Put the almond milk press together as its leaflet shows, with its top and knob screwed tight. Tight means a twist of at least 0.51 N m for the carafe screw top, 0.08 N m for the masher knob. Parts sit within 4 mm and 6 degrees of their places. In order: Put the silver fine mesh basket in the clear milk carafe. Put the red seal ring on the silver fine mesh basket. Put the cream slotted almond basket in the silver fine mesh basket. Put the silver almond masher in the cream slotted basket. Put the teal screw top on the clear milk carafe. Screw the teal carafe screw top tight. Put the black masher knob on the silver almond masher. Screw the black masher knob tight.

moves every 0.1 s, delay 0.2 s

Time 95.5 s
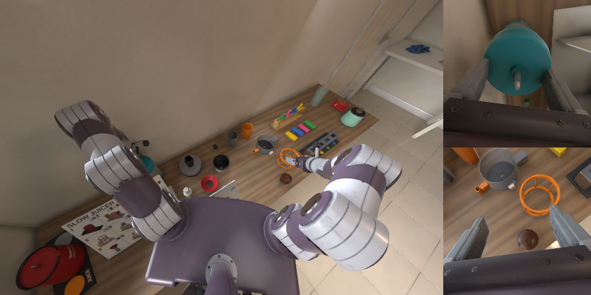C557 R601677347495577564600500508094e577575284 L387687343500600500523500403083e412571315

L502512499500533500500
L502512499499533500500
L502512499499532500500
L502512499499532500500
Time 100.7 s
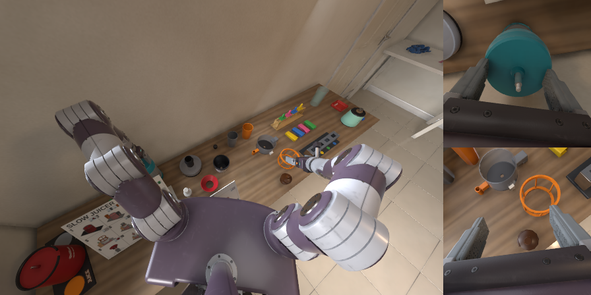C557 R602677347495577564600500508094e577575283 L388687343500600499405500469083e412571315

L499502500500443501500
L499502499500442500500
L499502499500442500500
L499502499500442500500
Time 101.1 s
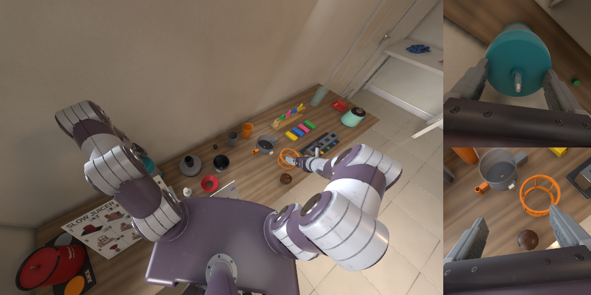C557 R602677347495577564600500508094e577575283 L388687343500600500459500409083e413571314

L500503499500442500500
L500503499500443500500
L500503499500449500500
L500503499500458500500
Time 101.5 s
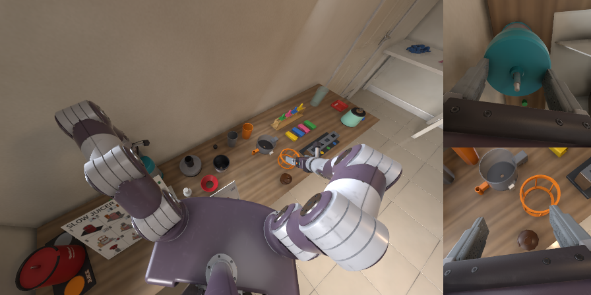C557 R602677347495577564600500508094e577575283 L388687343500600500541500409083e413571314

L500503499500475500500
hold
hold
hold
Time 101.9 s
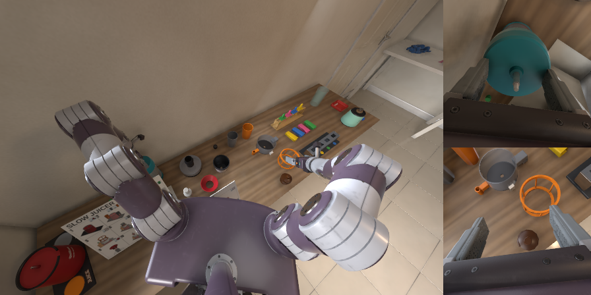C557 R602677347495577564600500508094e577575283 L388687343500600500580500439083e413571314

L499505499500501500500
L499507499500502500500
L499510499500503500500
L499512499500506500500
L499512499500520500500
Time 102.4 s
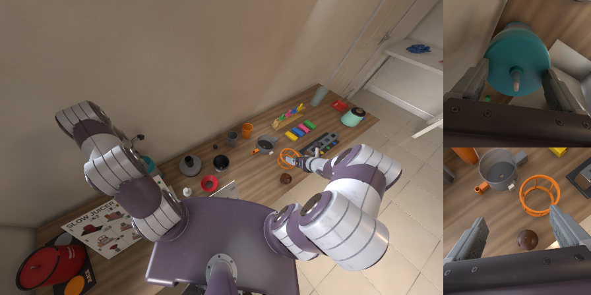C557 R601677347495577564600500508094e577575284 L387687343500600500579500439083e412571315

L499512499500535500500
L499512499500549500500
L499512499500557500500
L499512500500560500500
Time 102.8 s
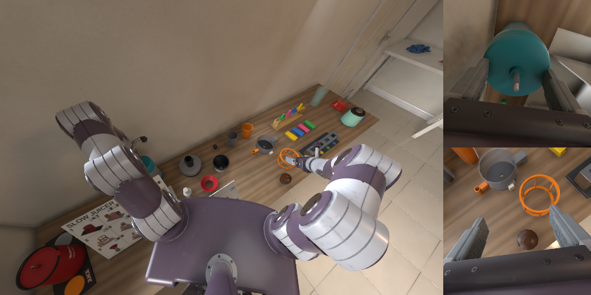C557 R601677347495577564600500508094e577575284 L387687343500600500554500416083e412571315

L499512500500561500500
L499512500500562500500
L499512500500562500500
L499512500500561500500
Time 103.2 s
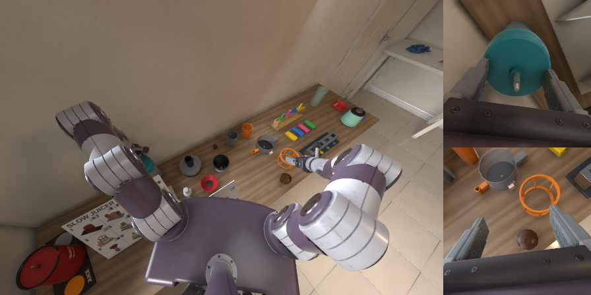C557 R601677347495577564600500508094e577575284 L387687343500600500471500404083e412572315

L500512500500561500500
L500513500500561500500
L500513500500560500500
L500512500500554501500
